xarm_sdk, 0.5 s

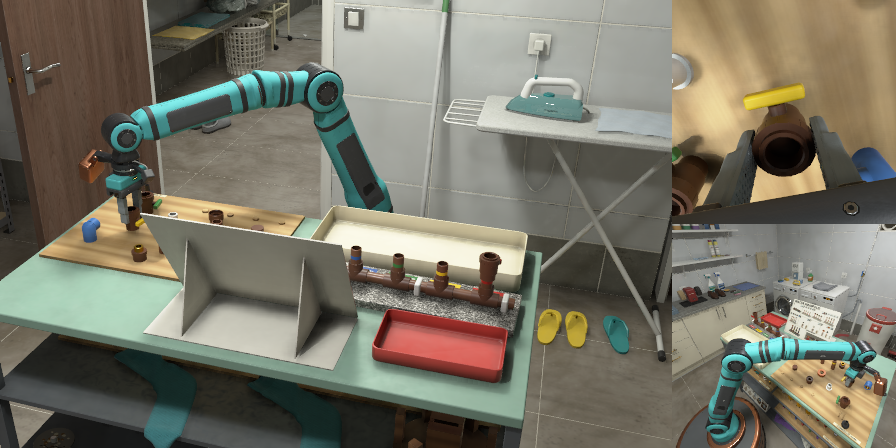R 832 -174 922, 0 0 -100, 92 39 0, 43. Base. Camera 1664 1472 1811, -61 -65 -46, -73 68 2
arm.set_servo_cartesian([832.4, -173.6, 922.5, 179.8, -0.2, 113.2])
arm.set_gripper_position(333)
base.move(0.0, 0.0, 0.0)

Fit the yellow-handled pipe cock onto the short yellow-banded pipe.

arm.set_servo_cartesian([764.0, -68.7, 960.6, 179.9, 0.1, 128.0])
arm.set_gripper_position(258)
base.move(0.0, 0.1, 0.0)
